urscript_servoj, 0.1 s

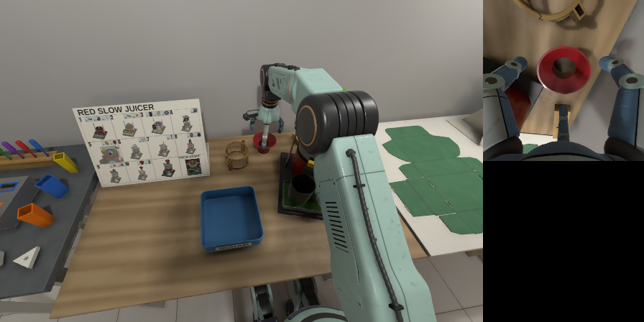R joints -2 43 56 0 69 20, 627 18 94, 0 0 -100, 95 -31 0, 119, tips 0 -68 146, 59 33 147, -59 33 147. Torso joints 160. Base. Head -8 51. Camera 57 200 644, 62 -9 -78, -14 -99 0
servoj([-0.0273, 0.7588, 0.9741, -0.0047, 1.2098, 0.3436])
rq_move(41)
set_thumb([0.000, -0.068, 0.146])
set_index([0.059, 0.033, 0.147])
set_middle([-0.059, 0.033, 0.147])
set_torso([0.160])
set_base([0.000, 0.000, 0.0000])
set_head([-0.1388, 0.8902])

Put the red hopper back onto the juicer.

servoj([-0.0284, 0.7738, 0.9716, -0.0071, 1.1996, 0.3254])
set_thumb([0.000, -0.068, 0.147])
set_index([0.059, 0.034, 0.147])
set_middle([-0.058, 0.034, 0.147])
set_base([0.000, 0.000, 0.0002])
set_head([-0.1361, 0.8901])
